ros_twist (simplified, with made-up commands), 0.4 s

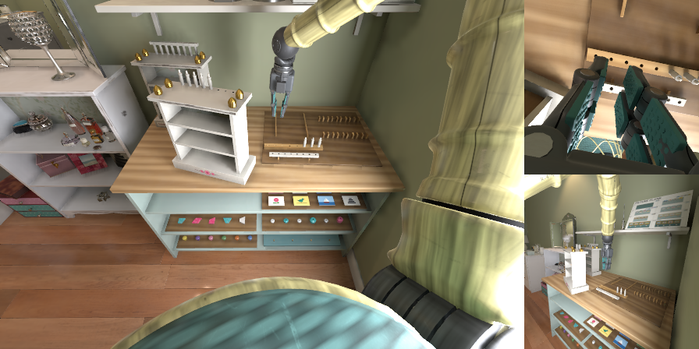R 778 -403 191, 6 2 -100, -53 -85 -5, 20. Base. Camera 123 -34 614, 62 -28 -73, -42 -91 0

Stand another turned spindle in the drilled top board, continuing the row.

twist: {linear: {x: -0.077, y: -0.169, z: -0.134}, angular: {x: -0.02, y: 0.08, z: 0.13}}
gripper: {position: 0.020}
cmd_vel: {linear: {x: 0.000, y: 0.000}, angular: {z: 0.000}}
